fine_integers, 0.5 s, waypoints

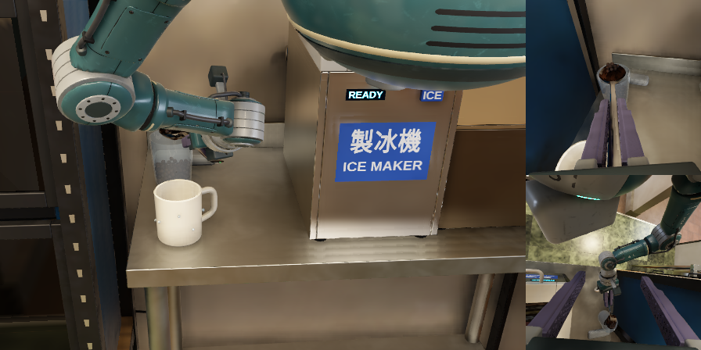R 256 68 484, -34 40 -85, 0 91 42, 80. L 401 228 144, 82 31 -48, 35 -94 -1, 11. Camera -544 209 560, 89 -10 -45, -10 -100 2
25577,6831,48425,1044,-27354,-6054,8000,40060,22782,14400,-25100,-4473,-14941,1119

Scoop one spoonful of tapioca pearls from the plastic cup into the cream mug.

25579,6841,48425,1045,-27356,-6062,8000,39642,22473,11522,-22184,-4005,-18422,0
